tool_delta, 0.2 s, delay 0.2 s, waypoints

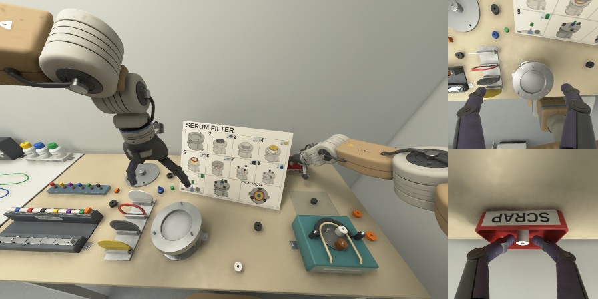R 349 527 553, 6 76 64, -99 -1 11, 29, tips 0 -23 146, 0 23 147. L -176 323 260, 0 100 0, 100 0 -4, 126, tips 0 75 146, 0 -74 147. Base. Camera 553, 0 63 78, 100 0 0

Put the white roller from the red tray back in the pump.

R498498501501500500488t500507501i500493500 L500500500500500500500 B500500500
